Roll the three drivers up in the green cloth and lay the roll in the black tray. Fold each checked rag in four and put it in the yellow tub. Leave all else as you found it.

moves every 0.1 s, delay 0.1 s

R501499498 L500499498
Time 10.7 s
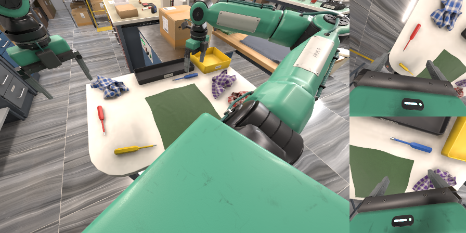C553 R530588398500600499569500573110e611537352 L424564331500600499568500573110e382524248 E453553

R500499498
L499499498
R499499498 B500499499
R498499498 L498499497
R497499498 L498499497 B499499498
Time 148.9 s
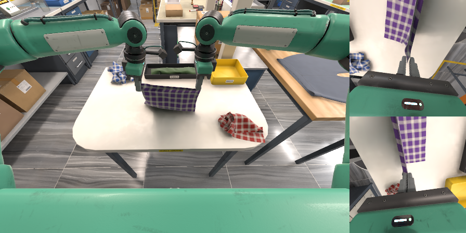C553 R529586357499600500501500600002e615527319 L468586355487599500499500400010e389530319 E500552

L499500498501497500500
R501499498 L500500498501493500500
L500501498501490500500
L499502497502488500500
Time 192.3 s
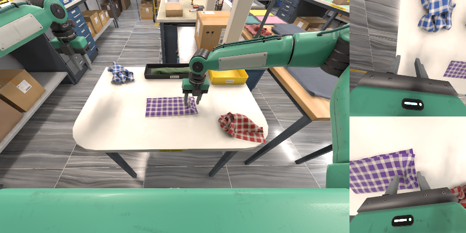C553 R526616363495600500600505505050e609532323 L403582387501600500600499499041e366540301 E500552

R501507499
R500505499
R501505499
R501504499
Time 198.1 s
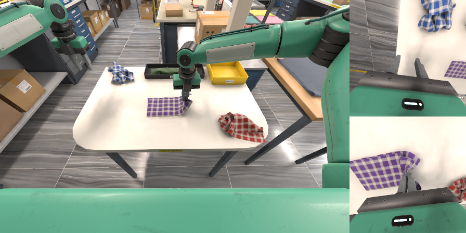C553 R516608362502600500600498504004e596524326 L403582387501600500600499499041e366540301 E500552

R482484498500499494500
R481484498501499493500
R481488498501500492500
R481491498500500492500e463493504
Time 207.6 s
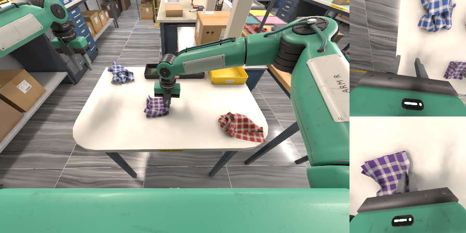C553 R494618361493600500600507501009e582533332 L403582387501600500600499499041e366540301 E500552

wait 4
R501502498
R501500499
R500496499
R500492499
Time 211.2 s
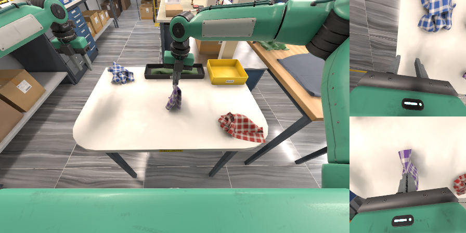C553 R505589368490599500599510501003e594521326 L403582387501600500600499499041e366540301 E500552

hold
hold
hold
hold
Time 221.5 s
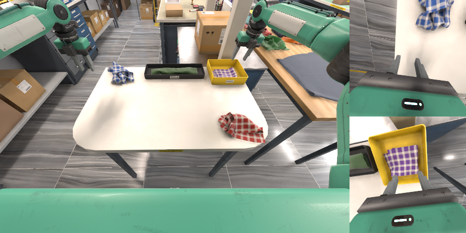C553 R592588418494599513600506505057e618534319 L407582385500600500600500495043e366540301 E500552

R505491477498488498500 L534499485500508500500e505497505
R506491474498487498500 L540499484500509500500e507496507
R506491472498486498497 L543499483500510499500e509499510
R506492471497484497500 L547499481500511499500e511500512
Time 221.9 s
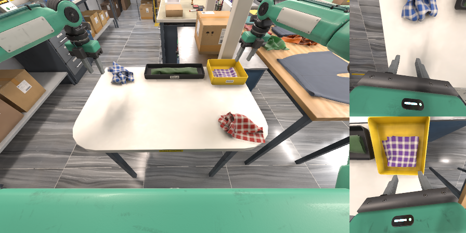C553 R594585409494599509597503523057e625530313 L422582379500600500599500483044e368539303 E500552

R505492470497483497497 L549500479500512500503e513498513
R505492470497484498500 L550500478500512500500e516496515
R505492469497484498500 L552500478500513500500
R504493470498484497500 L552499478500513499500
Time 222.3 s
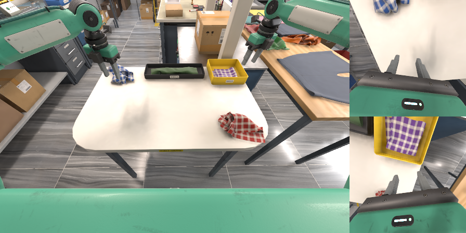C553 R596581397497600504589501545053e633528305 L443582370500600500594501466047e374537309 E500552

R503496472498485497500 L552500478500512499500
R502497474498486498500 L550500479500512499500e524496519
R501498476498487499497 L548500480500512500504
R500499476499487499500 L544500481500511500500
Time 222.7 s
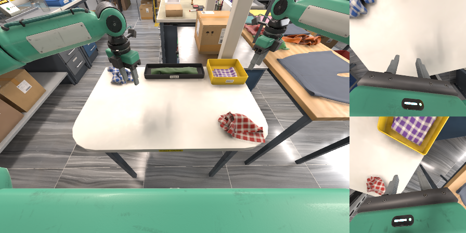C553 R597580385500600501577500564053e639528299 L464582361500600500586500449047e384535317 E500552

R499500475500486500500 L543501481500510500500
R498500474500485500500e512502486 L542502481500510499500
R498500473500485500500e511500486 L544502480500511499500
R498501472499485500500 L546503479500511500500
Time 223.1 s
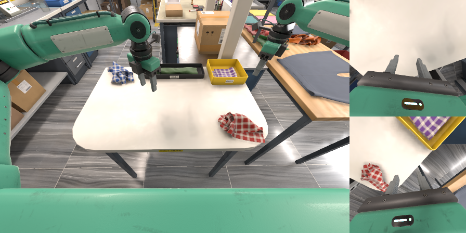C553 R597581375500600501562499579050e645529292 L483583353500600500577500436051e396535324 E500552

R498502472499485500500 L548505478500512500503e539497517
R498502472500484500500 L550506478500512499500
R497502473500484500500 L550506478500512499504
R497502473500485500500 L549506477500512500500
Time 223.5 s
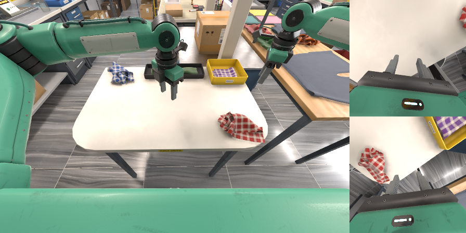C553 R596582363500600500542500591050e650531285 L504586343500600500565500424051e414534331 E500552

R497503474500485500500 L548507477500513500505
R497503475500486500500 L547507478500512499500e546501508
R497502476500487500500 L545506479500511499500e545503506
R497501478500488500500 L541505481500510500500e542504504
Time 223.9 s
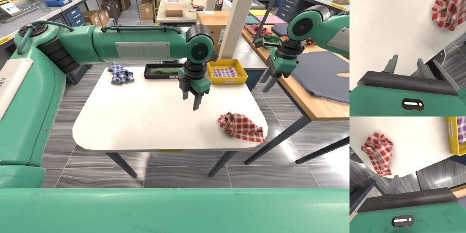C553 R595584353500600500522500598050e654534279 L525589334500600500550500413056e433535335 E500552

R498501481500489500500 L537506483500510500503e539505502
R498502484499491500500 L532506485500508499500e534503500
R498501486499492500500 L527504487500507499500
R497500489500494500500 L520502490500505499500
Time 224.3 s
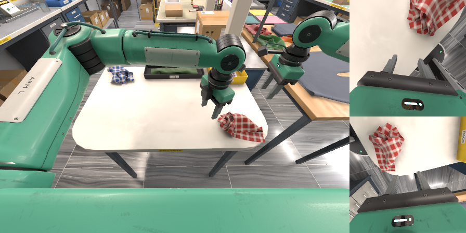C553 R595584346500600500506500600050e656536275 L540592327500600500538500408059e448536335 E500552

R498500492500496500500e502498496 L514502492500504500500
R498500495 L507501495
R499499497500499500500
hold
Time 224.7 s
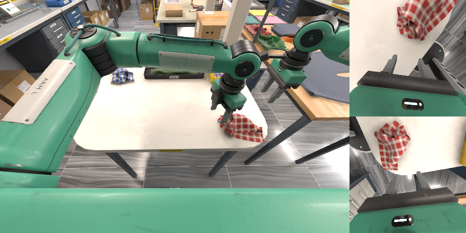C553 R594585343500600500501500600050e656536273 L545593325499600500533500406059e452537335 E500552

hold
hold
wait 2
R498499500 L498499499
L497499499
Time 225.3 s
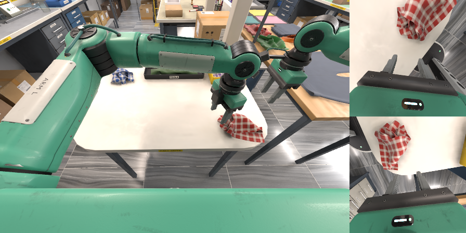C553 R594585343500600500501500600050e656536273 L545593325500600500534500406059e452537334 E500552

R498499499
hold
hold
R499500496500499500500 L498499499501500499500
R500502493500498500500 L495499501501501498500
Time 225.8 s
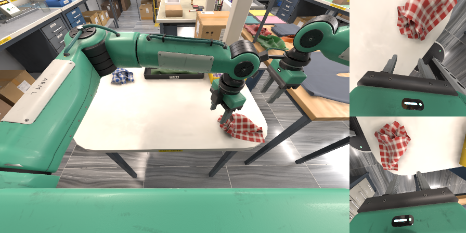C553 R594585343500600500501500600050e656536273 L545593325500600500534500406059e452537335 E500552

R500505488500495500500 L491499503501501496500
R500507483500493500500 L487498505501502495500
R501510479500492500500 L484497506501502494500
R502513476500490500497 L481497508501502492500
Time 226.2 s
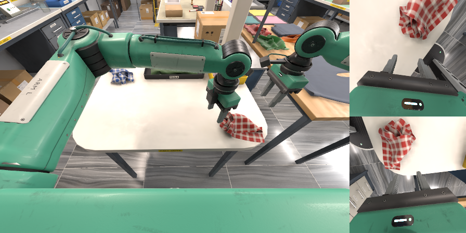C553 R595589336500600500491500600050e659539268 L540593327507600501531499405059e443538335 E500552

R502515473500489500500 L478497510502503491500
R502516472500488499500 L475497511502504490497
R502516471500488499500 L473497511502504489500
R502518471500488500500 L470496512502504489500
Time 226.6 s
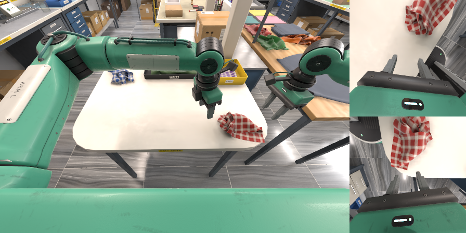C553 R596595326500600500476500597047e662544259 L532592331520598503527497404056e425543335 E500552

R502518473500489500500 L469496513502504488500
R503518475500490500500 L469495514502504488500
R502517477500491500500 L467496514502504487500
R501516481500492500497 L466495514503505487500e449518479
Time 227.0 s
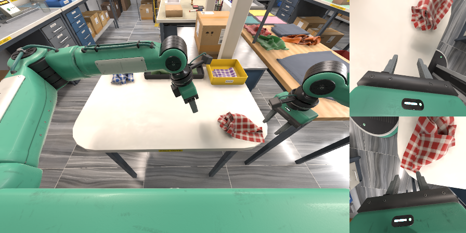C553 R597604315500600500461500592047e665549249 L519590338537593504520496402056e403551329 E500552

R500515486500494500500 L466496514503505487500e452518476
R500514491500497500500 L466495515503504487497e456520474
R500514496500499500500 L467495514502504487500e460521473
R499513498 L467495513502505487500e463518472
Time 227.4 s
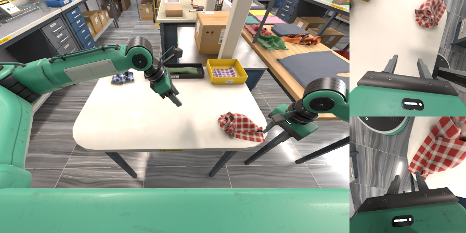C553 R598611310500600500454500589044e665552246 L505589345555583504513496401056e383559318 E500552

R499513500 L468496513502504487500
R499511500 L470494513502504488500
R499510500 L472496511502504489500
R499507502 L474496510502503490500
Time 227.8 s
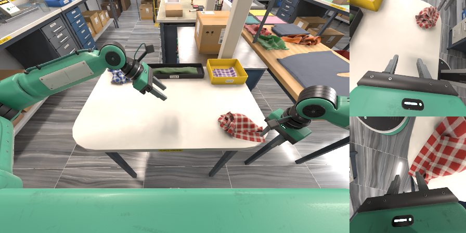C553 R598616310500600500454500589044e665552247 L492586351570571502506497400053e371566307 E500552

R497505503 L476496509502503491500
R497503505 L479496509502503492500
R497501506e497494511 L483497507501502493497
R497501505 L486498505501502495500
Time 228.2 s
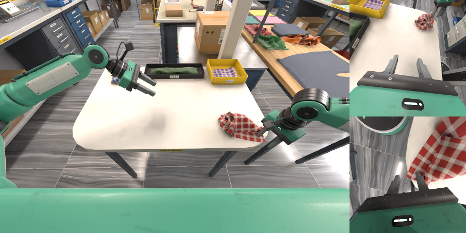C553 R597618312500600500454500589044e665551250 L483584355579561500501499400052e365570300 E500552

R498502502 L490498503501501496500
R499504500 L494499501
R499503499 L497498500500501499500
R499502499
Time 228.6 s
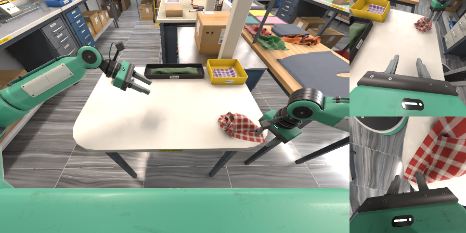C553 R596619314500600500454500589043e665551252 L479584356582557500500500400050e364572298 E500552

R499502500 L500500499500500500500
R498502502
R497502504
R496502505
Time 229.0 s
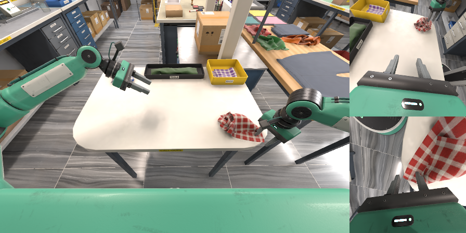C553 R596620315500600501454499589043e665550253 L479584357582557499499500400050e364572298 E500552

R496502506
R496502506
R497502505
R498502503
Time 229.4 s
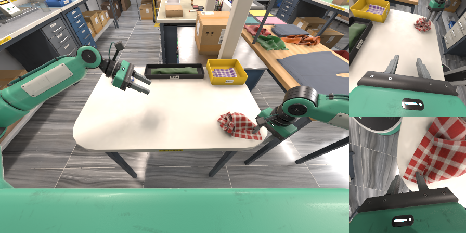C553 R594620318500600501454499589043e664549257 L479584357582557499499500400050e364572298 E500552

R499502501
hold
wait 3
L501499500
hold
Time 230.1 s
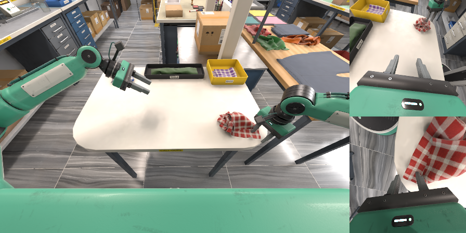C553 R594620318500600501454499589043e664549257 L479584357582557499499500400050e364572298 E500552

hold
hold
R500502500501500501500
R500503500503500502497
hold
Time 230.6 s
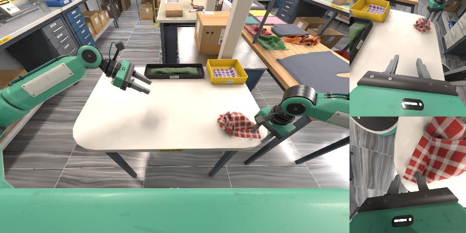C553 R594620318499600503454497589041e664550256 L480584357582557499499500400050e364572298 E500552

R499502500501500500496
R498503501500500500500
R497502503500500501494
R497502504501500501500
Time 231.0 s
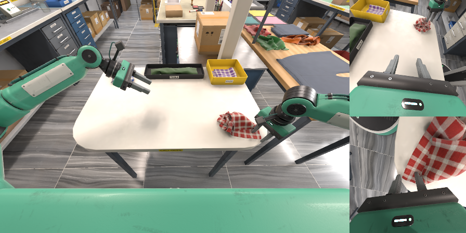C553 R594620319499600503454497589032e664550257 L480584357582557499499500400050e364572299 E500552

R498502503501500500497
R498502502
R498502502500500501496
hold
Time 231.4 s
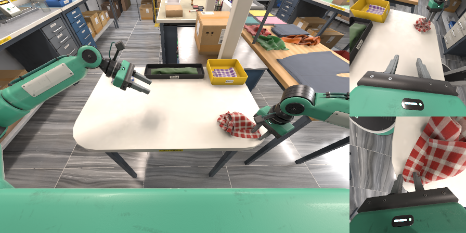C553 R593620320499600503454497589025e664549258 L480584357582557499499500400050e364572298 E500552

R499502501500500500496
R499502501
R499502501500500500497
R499502501
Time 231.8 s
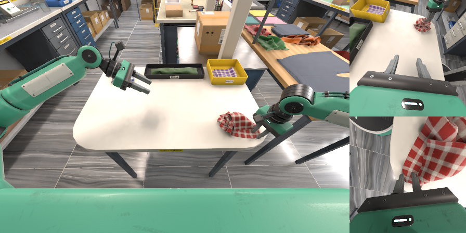C553 R593620321499600504454496589017e663549259 L480584357582557499499500400050e364572298 E500552

R499503501500500500496
R499503501
R499503501500500500493
R498503503500500500493
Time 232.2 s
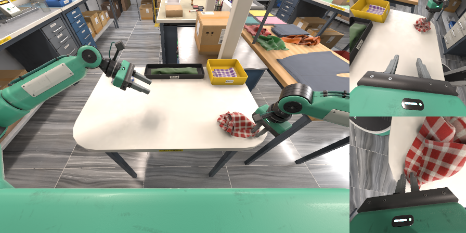C553 R592620322499600504454496589004e663549260 L480584357582557499499500400050e364572298 E500552

R498503503
R498503502499500501495
hold
hold
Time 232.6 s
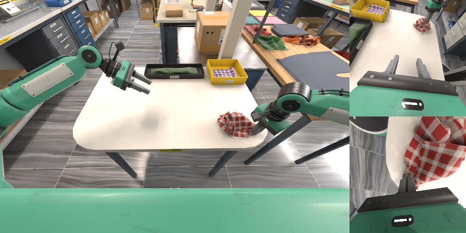C553 R592619323498600504454496589002e663549261 L480584357582557499499500400050e364572298 E500552

R500503499500500500500
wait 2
R499499499
R499495500499501500500
R498488500
R497480500499502499500
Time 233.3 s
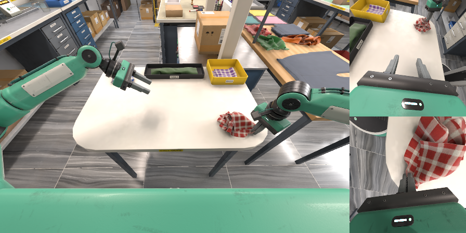C553 R591617323498600503455497589002e662548261 L480584357582557499499500400050e364572298 E500552

R496475501499503499500
R495473502499503499500e497487508
R495473502498503499500e496487510
R495473502498503499500
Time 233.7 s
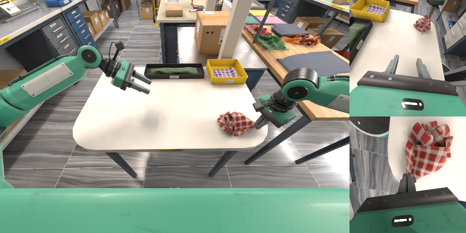C553 R589606324500600501459499591002e661544264 L480584357582557499499500400050e364572298 E500552

R494474503500503500500
R493473505501503500500
R491471506501504500500
R490470508502504500500
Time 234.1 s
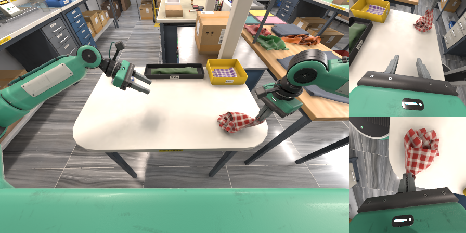C553 R586595326500600501463499593002e660540268 L480584357582557499499500400050e364572298 E500552

R488469509502504500500
R487468510502505500500e491482515
R486468510502505500500e489480516
R485468511502505500500e489480516
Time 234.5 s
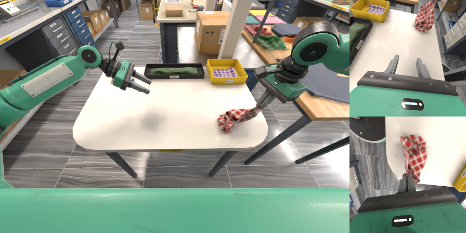C553 R581581331500600505470496595002e656533273 L480584357582557499499500400050e364572298 E500552

R484469512502504500500
R484470512502504500500
R483472512502505501500
R483473512503505501500
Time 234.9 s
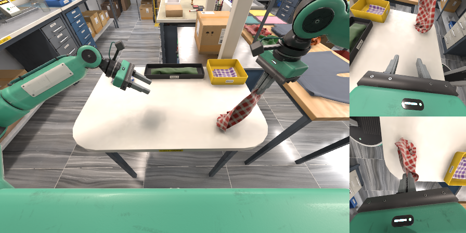C553 R574569336500600507476493597002e651526280 L480584356582557499499500400050e364572298 E500552

R482475512503504500500
R480476513503504500500
R476475515503505501500e479479518
R473474516503505501500
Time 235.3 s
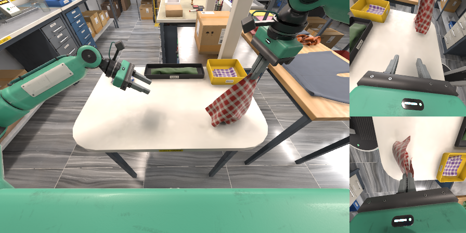C553 R565558343500599511482489598002e644518287 L480584356582557499499500400050e364572298 E500552

R470473517504505501500
R469474518504505501500
R468475518504505501500
R468476518504505501500e470480518
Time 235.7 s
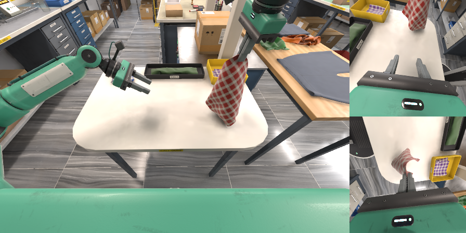C553 R552547351500599516490484598002e632509296 L480584356582557499499500400050e364572298 E500552

R469477517504505501500e470481516
R470478516504504501500e470484515
R472480515503504501500e472486513
R475482514503504501500
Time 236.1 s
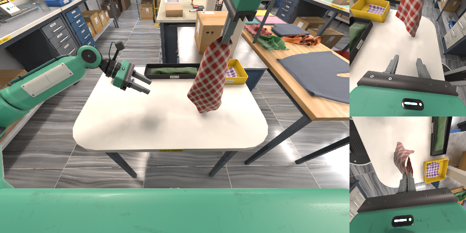C553 R539538358500598521496479598002e620501302 L480584356582557499499500400050e364572298 E500552

R479485512503503501500
R483488509502502501500
R488491506501502501500
R493494504
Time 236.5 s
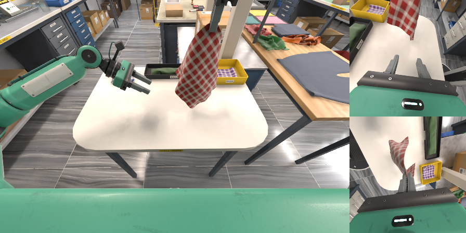C553 R531533363500597523500477597002e612498305 L480584356582557499499500400050e364572298 E500552

R497497501501501500500
hold
hold
hold
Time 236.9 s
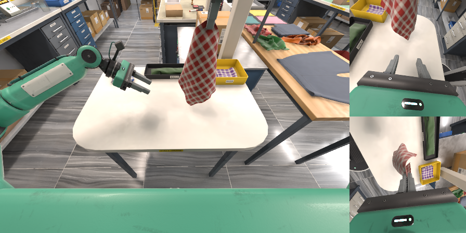C553 R530533363501597524501476597002e611498306 L480584356582557499499500400050e364572298 E500552

hold
R501499499
R502499499
R503499499
